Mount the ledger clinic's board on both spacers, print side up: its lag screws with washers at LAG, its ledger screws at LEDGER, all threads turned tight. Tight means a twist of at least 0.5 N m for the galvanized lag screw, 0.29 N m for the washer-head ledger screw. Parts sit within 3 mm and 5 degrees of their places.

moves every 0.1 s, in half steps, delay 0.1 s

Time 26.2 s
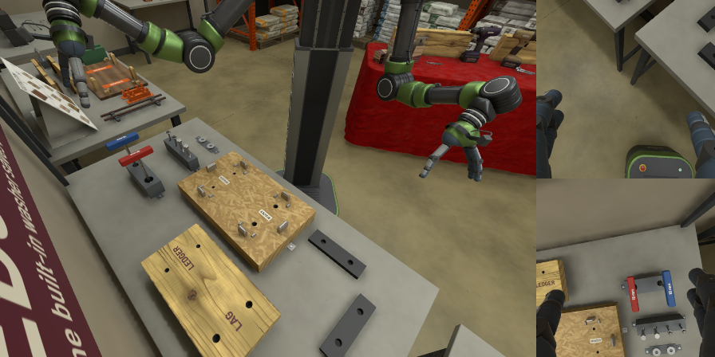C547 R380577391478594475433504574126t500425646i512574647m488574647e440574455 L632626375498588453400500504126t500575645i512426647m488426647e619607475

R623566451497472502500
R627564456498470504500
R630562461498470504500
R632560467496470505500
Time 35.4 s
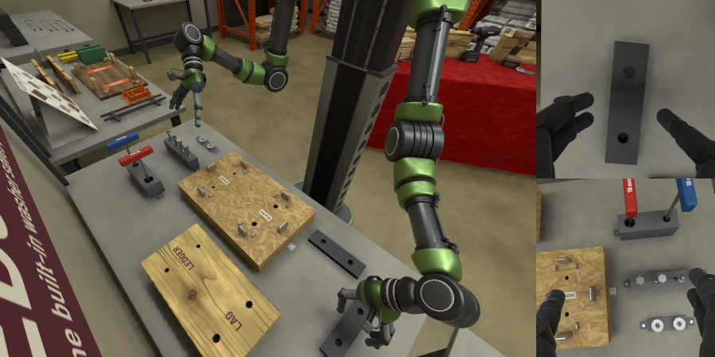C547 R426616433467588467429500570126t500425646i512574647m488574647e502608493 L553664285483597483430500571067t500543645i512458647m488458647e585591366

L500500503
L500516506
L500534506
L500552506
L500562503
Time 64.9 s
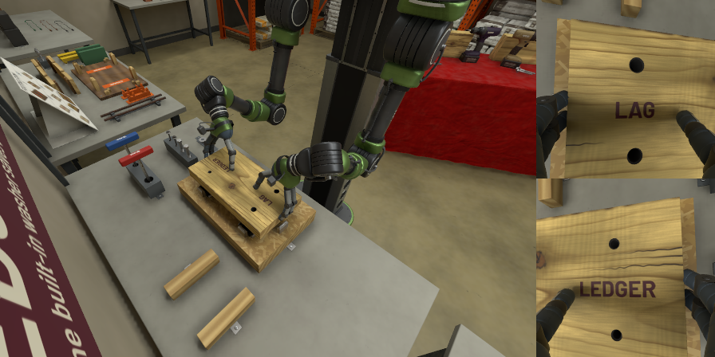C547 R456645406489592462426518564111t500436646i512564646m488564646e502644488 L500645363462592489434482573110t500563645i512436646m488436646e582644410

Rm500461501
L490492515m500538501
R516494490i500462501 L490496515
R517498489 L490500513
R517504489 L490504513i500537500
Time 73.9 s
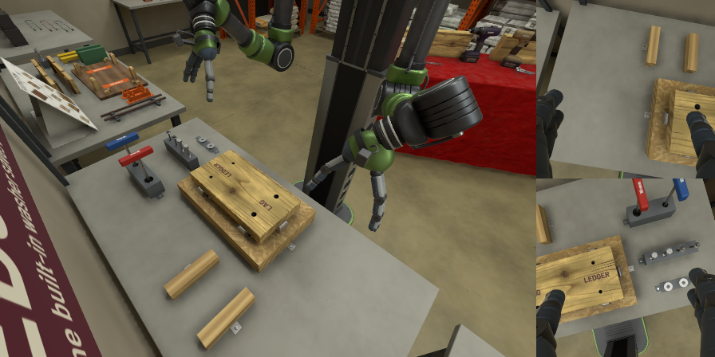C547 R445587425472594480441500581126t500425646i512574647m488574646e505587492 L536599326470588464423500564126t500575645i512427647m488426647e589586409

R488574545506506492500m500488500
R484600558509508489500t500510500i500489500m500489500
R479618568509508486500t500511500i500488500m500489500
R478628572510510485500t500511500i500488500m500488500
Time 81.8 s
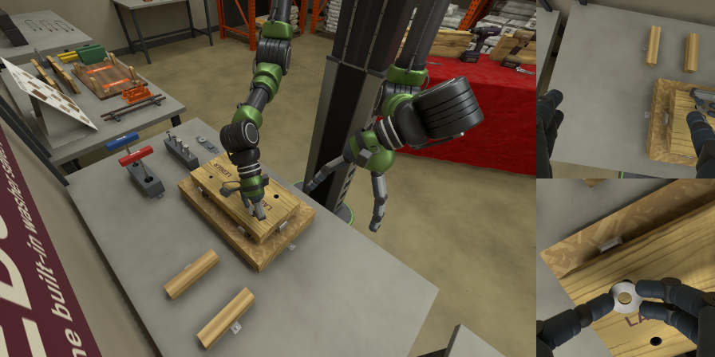C547 R488648355500600501457499590021t500481629i512517630m488520631e501575453 L536599325470588464423500564126t500575645i512427647m488426647e589586410

hold
R500502503
R497510503
R497522506
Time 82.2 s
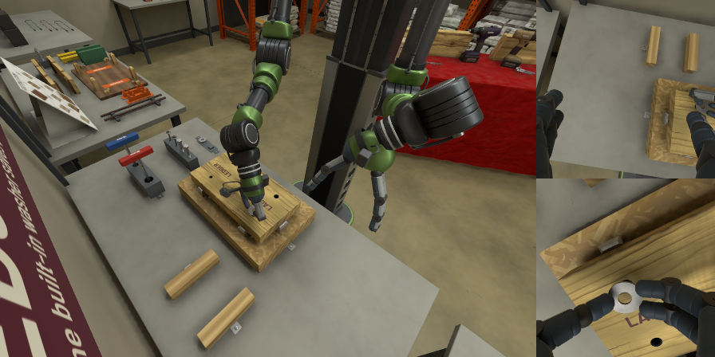C547 R488648355500600501457499590021t500481629i512517630m488520631e501575453 L536599325470588464423500564126t500575645i512427647m488426647e589586410

R497528506
R499526504
R500518503
R500510503
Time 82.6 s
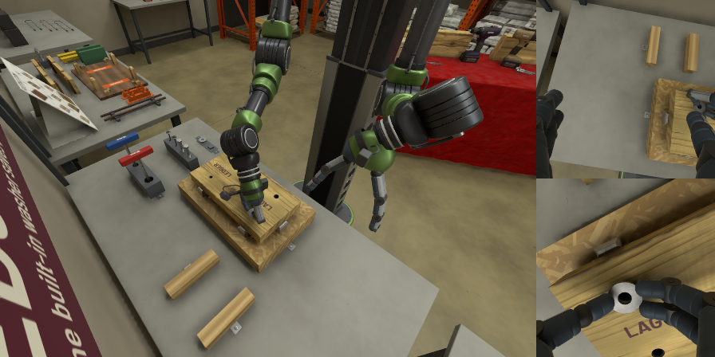C547 R487652355500600501457499590021t500481629i512517630m488520631e501574452 L536599325470588464423500564126t500575645i512427647m488426647e589586410

hold
hold
hold
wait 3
R499498504
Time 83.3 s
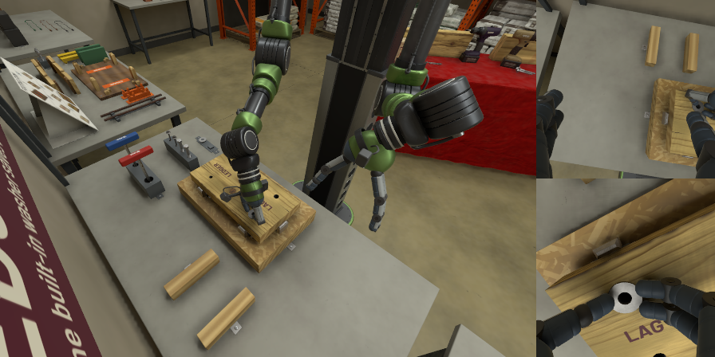C547 R487653355500600500457499590021t500481629i512517630m488520631e501574451 L536599325470588464423500564126t500575645i512427647m488426647e589586410

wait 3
Rt500503499
Rt500501500i500499500m500499500
Rt500499500i500501500m500501500
Rt500498500i500503500m500503500
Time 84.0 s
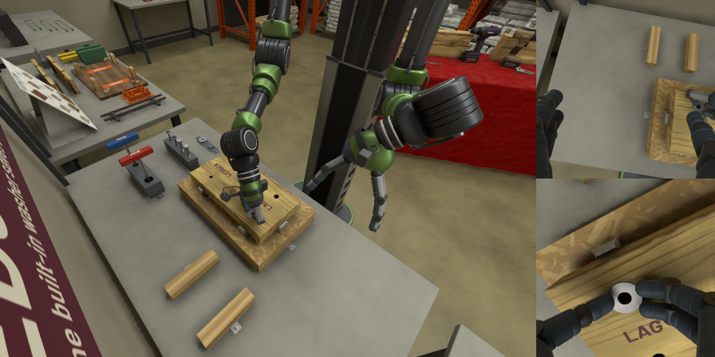C547 R487653355500600501457499590021t500481629i512517630m488520631e501574451 L536599325470588464423500564126t500575645i512427647m488426647e589586410

Rt500496500i500504500m500504500
Rt500490500i500511500m500510500
Rt500490500i500511500
Rt500492500
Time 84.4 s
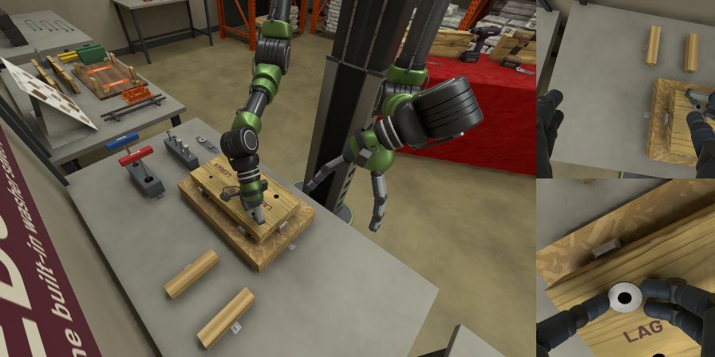C547 R487653355500600501457499590033t500475629i512524631m488526631e501574451 L536599325470588464423500564126t500575645i512427647m488426647e589586410

hold
hold
R500494503
R500476506
R497458511
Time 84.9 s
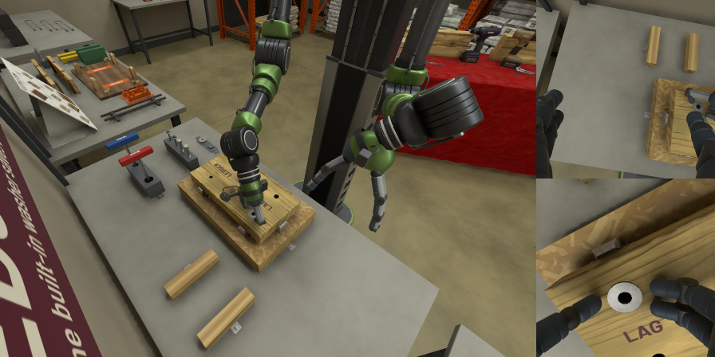C547 R487653355500600501457499590044t500469629i512530631m488530631e501574451 L536599325470588464423500564126t500575645i512427647m488426647e589586410

R487452541497498503500
R475458578497498506500
R463472611496496510500
R456484632496496510500
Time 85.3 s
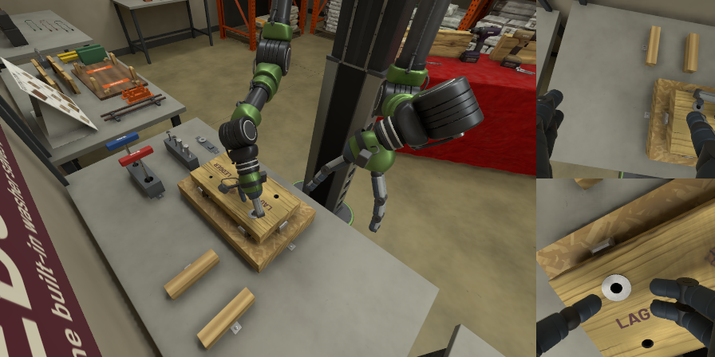C547 R486647359499600500456500590045t500469629i512530631m488530631e502577458 L536599325470588464423500564126t500575645i512427647m488426647e589586410

R453492641494496511500
R453496644496496510500
R453496644494496511500
R453498644496496510500
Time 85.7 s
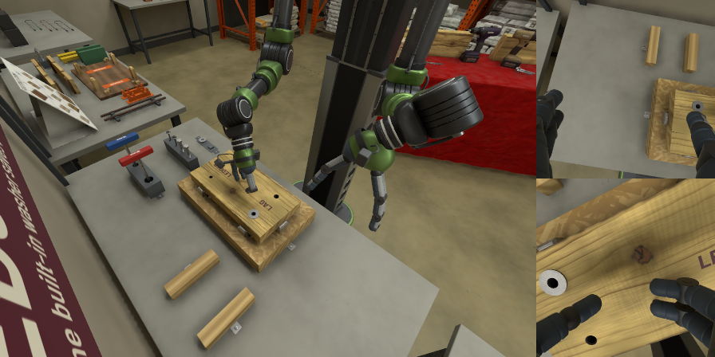C547 R478645379493600496455500589045t500469629i512530631m488530631e505585478 L536598326470588464423500564126t500575645i512427647m488426647e589586410

R453498644494496511500
R453498644494496511500
R453498644494496511500
R453498644496496510500
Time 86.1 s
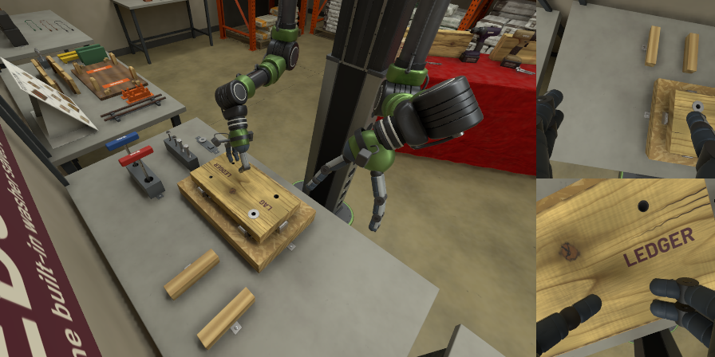C547 R471645401488599493453501588045t500469629i512530631m488530631e512587496 L536599326470588464423500564126t500575645i512427647m488426647e589586409

R452498642496496510500
R450500641496496510500
R443506637
R436512632500500503500
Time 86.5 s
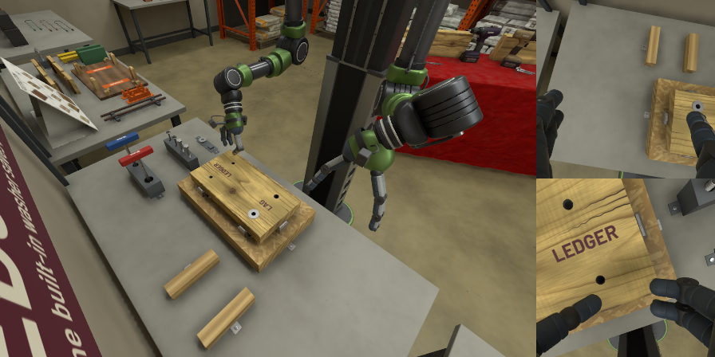C547 R463645423483598489451501587045t500469629i512530631m488530631e522586508 L536598326470588464423500564126t500575645i512427647m488426647e589586409

R424520625504502499500
R415526619507504493500
R410532614509504489500
R404536611509506486500
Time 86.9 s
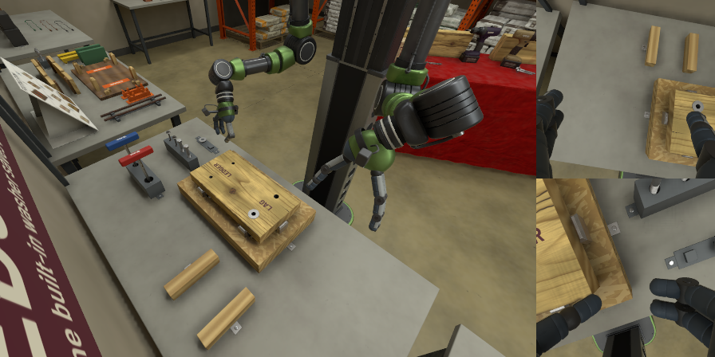C547 R452647442483598490451501587045t500469629i512530631m488530631e527586506 L536598326470588464423500564126t500575645i512427647m488426647e589586409

R401538608510506485500
R400538606510506485500
R400538606510506485500
R401540605510506485500
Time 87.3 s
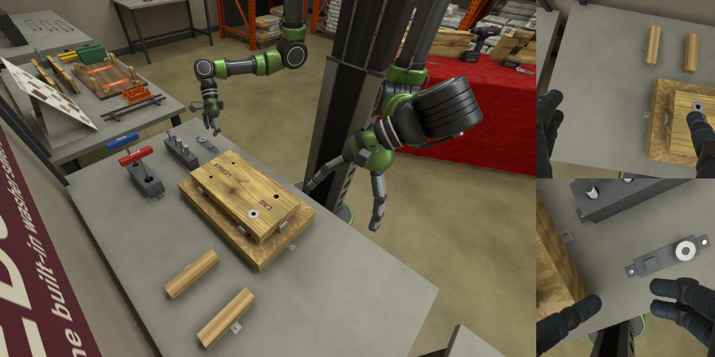C547 R438653458491599494453501588045t500469629i512530631m488530631e518587499 L536599326470588464423500564126t500575645i512427647m488426647e589586409

R413552594509506486500
R428564578509506489500
R453566555
R474558531
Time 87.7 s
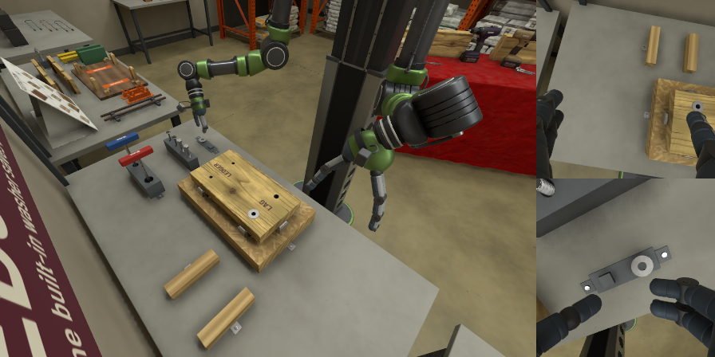C547 R424661473498600498456501590045t500469629i512530631m488530631e501586497 L536598326470588464423500564126t500575645i512427647m488426647e589586409

R490538513
hold
R501506501500500500500
R501502501
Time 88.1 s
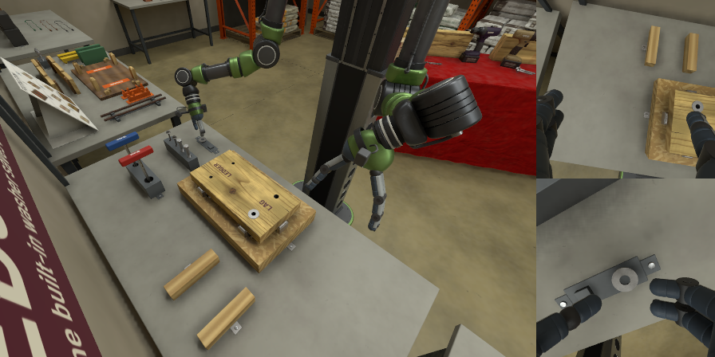C547 R420669477500600500457500590045t500469629i512530631m488530631e495585497 L536598326470588464423500564126t500575645i512427647m488426647e589586409

R501500501
hold
hold
hold
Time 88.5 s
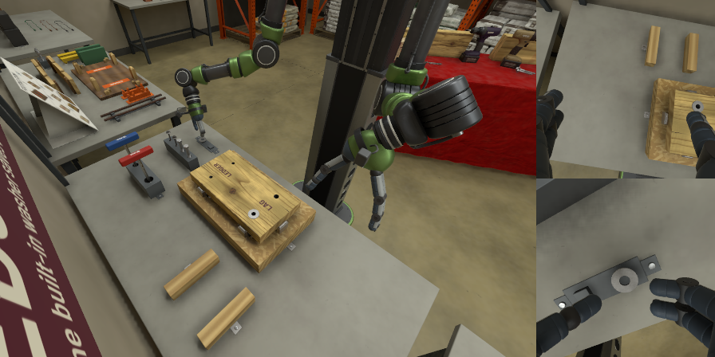C547 R420669477500600500457500590045t500469629i512530631m488530631e495585497 L536598326470588464423500564126t500575645i512427647m488426647e589586409

R503498500
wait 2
R504514499
R503528497
R503540497
R501544499
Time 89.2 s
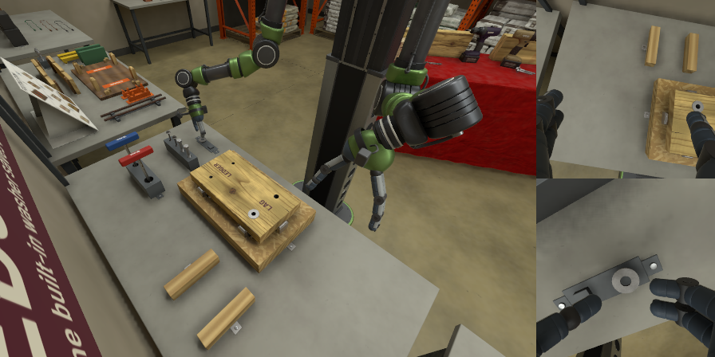C547 R421670477500600500457500590045t500469629i512530631m488530631e494585497 L536598326470588464423500564126t500575645i512427647m488426647e589586409

R501542501
R501536501
R501524501
hold
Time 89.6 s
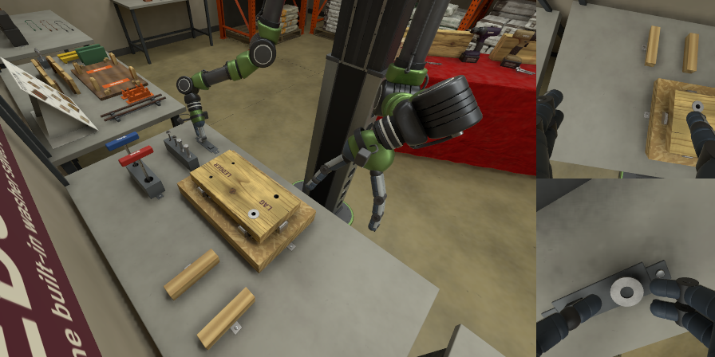C547 R421677476500600500457500590045t500469629i512530631m488530631e491584497 L536598326470588464423500564126t500575645i512427647m488426647e589586409

hold
hold
hold
Rt500504500i500496500m500495500
Rt500505500i500495500
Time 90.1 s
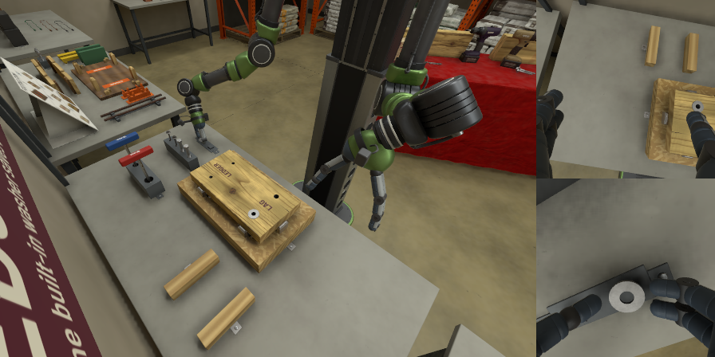C547 R421679476500600500457500590044t500469629i512530631m488530631e490584497 L536598326470588464423500564126t500575645i512427647m488426647e589586409

Ri500495500m500495500
Rt500505500i500495500m500495500
Rt500505500i500495500m500495500
Ri500495500m500495500
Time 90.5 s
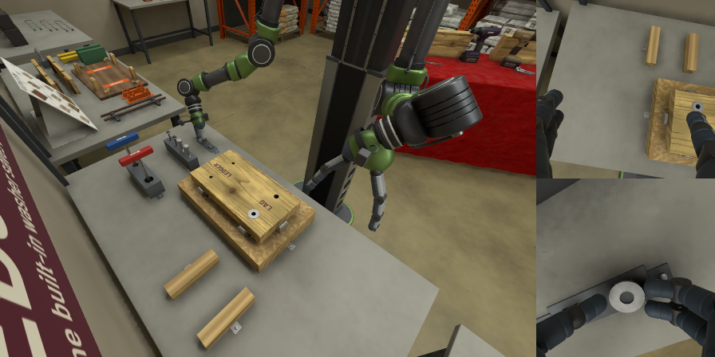C547 R421679476500600500457500590033t500475629i512524631m488524631e490584497 L536598326470588464423500564126t500575645i512427647m488426647e589586409

Rt500505500i500495500m500495500
Rt500504500i500495500m500495500
Rt500504500i500495500m500495500
Rt500501500i500499500m500499499
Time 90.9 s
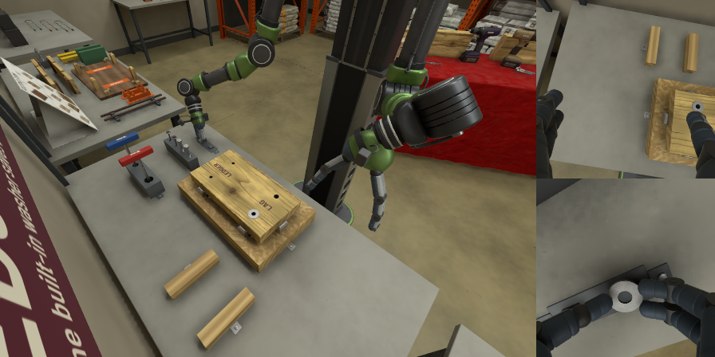C547 R421679476500600500457500590023t500480629i512520631m488520631e490584497 L536598326470588464423500564126t500575645i512427647m488426647e589586409

Rt500502499i500499499m500498498
Rt500503498i500498498m500497497
R503498500t500502499m500497499
R501488501
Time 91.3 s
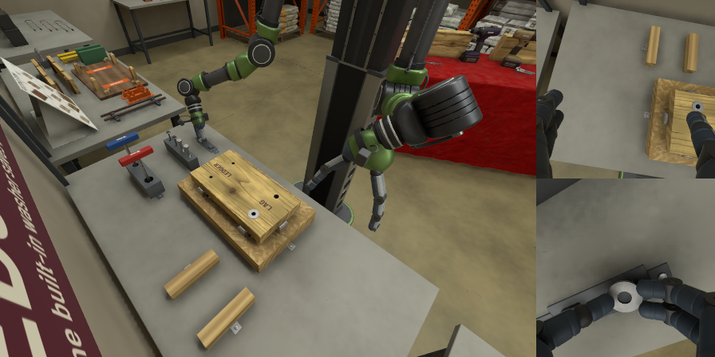C547 R421679476500600500457500590021t500481629i512518630m488519630e490584497 L536598326470588464423500564126t500575645i512427647m488426647e589586409

R501472501i500499500
R501444501
R506420497
R520404483500498503500
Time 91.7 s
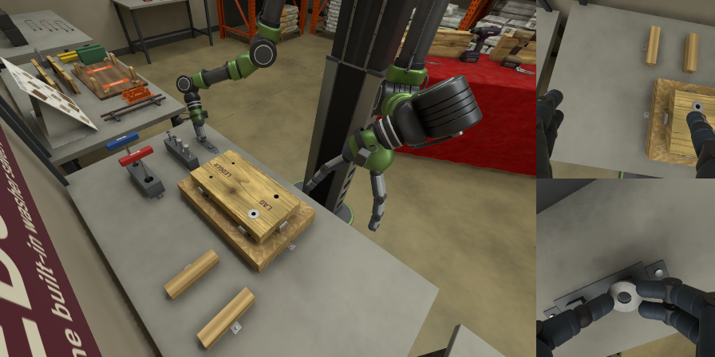C547 R421674476500600500457500590021t500481629i512518630m488519631e492585497 L536598326470588464423500564126t500575645i512427647m488426647e589586409

R539400465499496504500
R561412440496496507500t500503499i500499500m500497499
R581428420496494510500
R594442405494494511500i500498500
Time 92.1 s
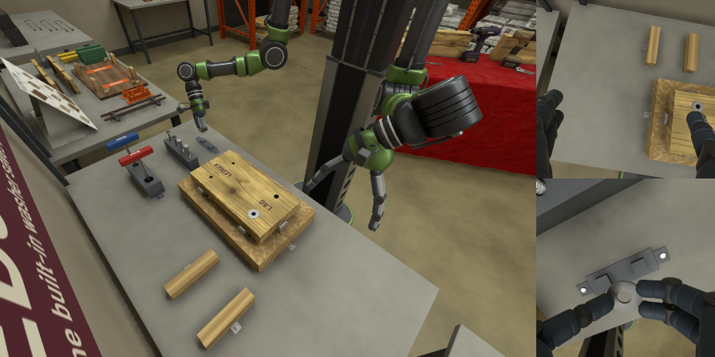C547 R426660471497600499456500590021t500481629i512518630m488519631e502586497 L536598326470588464423500564126t500575645i512427647m488426647e589586409

R600450399494494511500t500504498i500498499m500496499
R602452398493494510500
R604454398493494510500
R603454396493494510500
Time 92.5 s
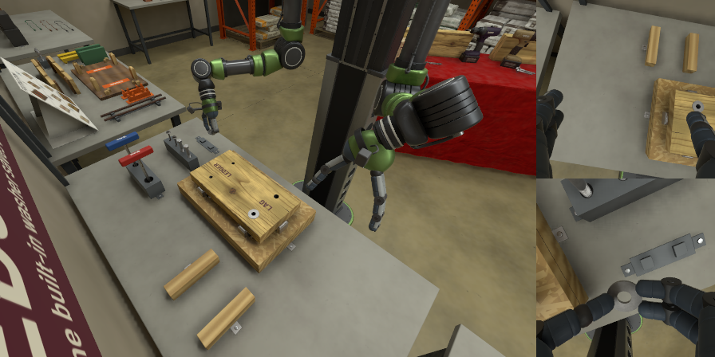C547 R441652455491600497453499588020t500481629i512518630m488519631e517587499 L536599326470588464423500564126t500575645i512427647m488426647e589586409

R603458396493494510500
R600464394
R599470392494496503500
R596480386497498500500
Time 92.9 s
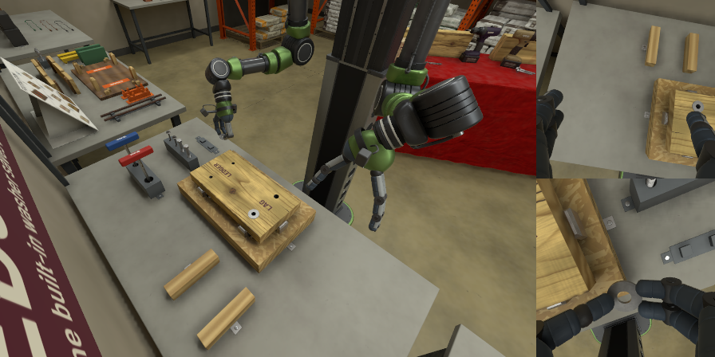C547 R456646439487599494450498587020t500481629i512518630m488519631e525586506 L536598326470588464423500564126t500575645i512427647m488426647e589586409

R593486384499500496500
R592492379500502494500
R592496379501504493500
R592498379503506492500
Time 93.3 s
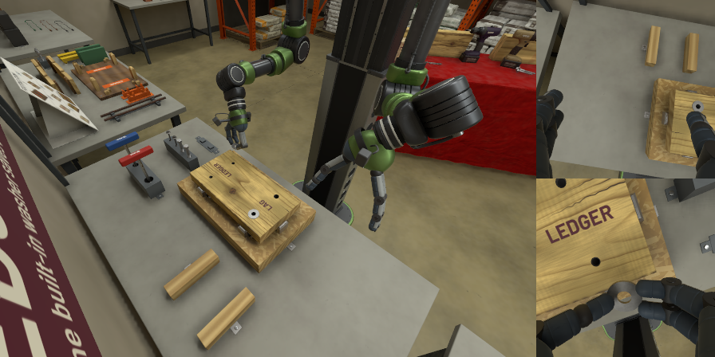C547 R470643421488599494450499587020t500481629i512518630m488519631e522586508 L536599326470588464423500564126t500575645i512427647m488426647e589586409

R592498379502506490500
R590498378503506489500
R590498378503504489500
R590498378503504492500
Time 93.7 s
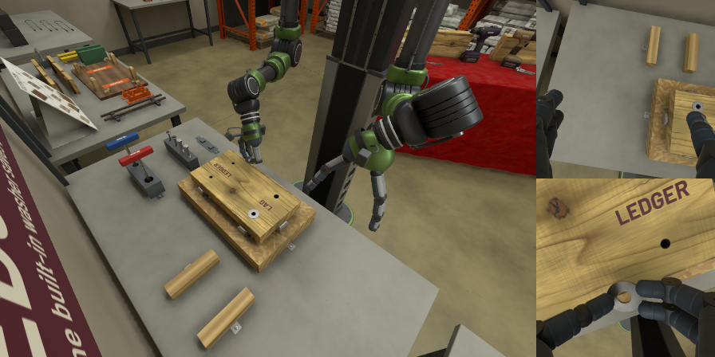C547 R484644402492600497453499588020t500481629i512518630m488519631e515587501 L536599326470588464423500564126t500575645i512427647m488426647e589586409

R592498379503504492500
R592498382503504492500
R587502386503504492500
R570514409501504493500
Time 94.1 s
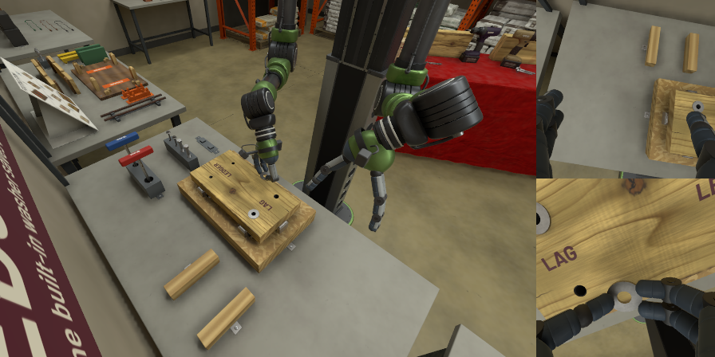C547 R498644384496600499455499589020t500481629i512518630m488519631e510586486 L536599326470588464423500564126t500575645i512427647m488426647e589586409

R550528437500504494500
R529528466 L500498503
hold
R504506499499500499500t500503499i500499500m500497499
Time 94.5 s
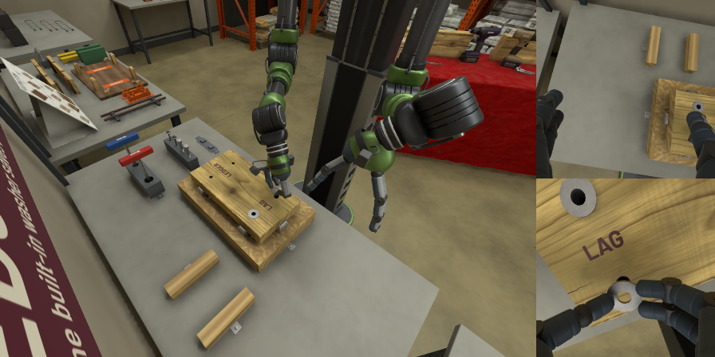C547 R506647373499600500457499590020t500481629i512518630m488519631e510584475 L536599325470588464423500564126t500575645i512427647m488426647e589586409

hold
R500500503
hold
hold
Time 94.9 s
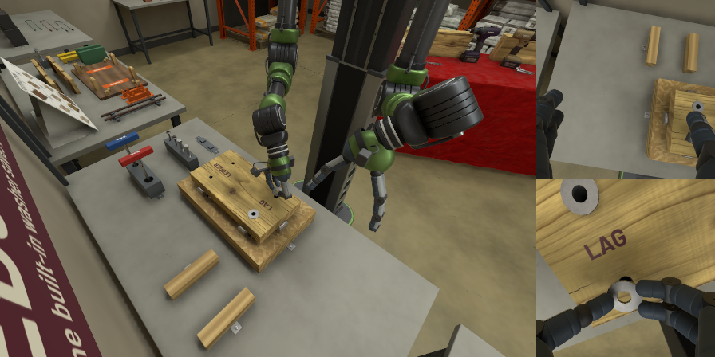C547 R506648373500600500456500590020t500481629i512518631m488519631e510584474 L536599326470588464423500564126t500575645i512427647m488426647e589586409

R497512503
R493522504
R493530504
R496526504
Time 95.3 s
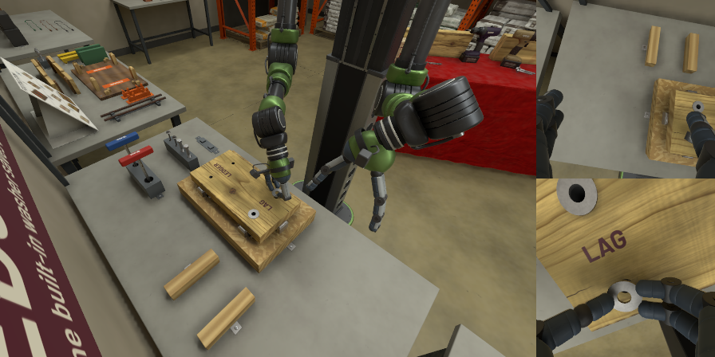C547 R506650373500600500456500590020t500481629i512518631m488519631e510584474 L536599325470588464423500564126t500575645i512427647m488426647e589586409

R499518504
R500510503
hold
hold
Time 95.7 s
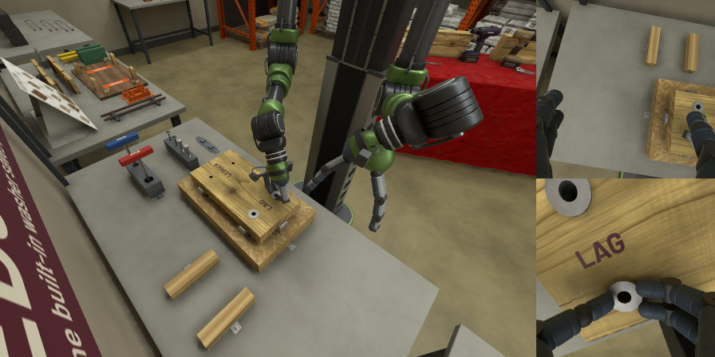C547 R505653373500600500457500590020t500481629i512518631m488519631e510584474 L536599325470588464423500564126t500575645i512427647m488426647e589586409

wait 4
R500498503
R499498504
hold
hold
R500498503t500502499m500498499
Rt500499500i500499500m500499500
Rt500498500i500502500m500502500
Rt500497500i500503500m500503500
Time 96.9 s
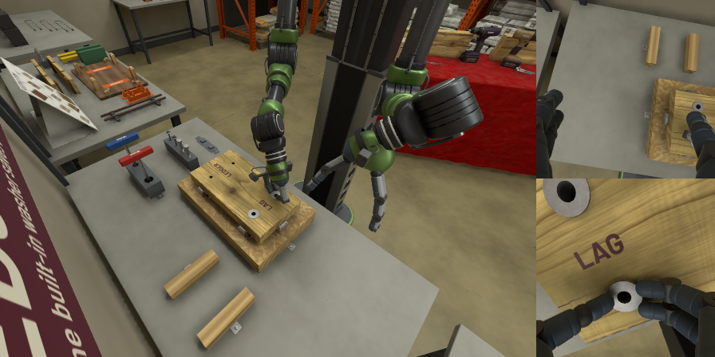C547 R505653373500600500456500590021t500481629i512518631m488519631e510584474 L536599325470588464423500564126t500575645i512427647m488426647e589586409

Rt500496500i500505500m500505500
Rt500492500i500509500m500508500
Rt500491500i500510500m500509500
hold
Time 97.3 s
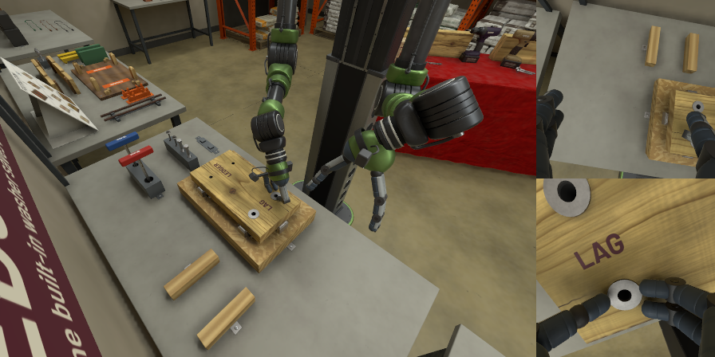C547 R505653373500600500456500590030t500476629i512522631m488523631e510584474 L536599325470588464423500564126t500575645i512427647m488426647e589586409

Rt500496500
hold
R500490503
R500474503
